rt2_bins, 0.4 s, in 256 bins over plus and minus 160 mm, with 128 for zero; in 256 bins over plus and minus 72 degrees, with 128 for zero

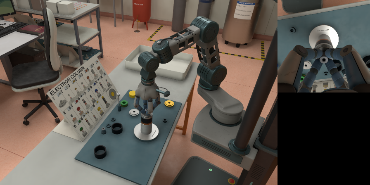R 364 259 169, 0 0 -100, 64 76 0, 17, tips 0 -18 157, 18 0 157, 0 18 157, -18 0 157. Camera -106 949 890, 48 -64 -59, -80 -60 0

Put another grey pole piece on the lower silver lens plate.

0 128 128 128 128 128 128 175 128 115 128 141 128 128 128 141 128 114 128 128
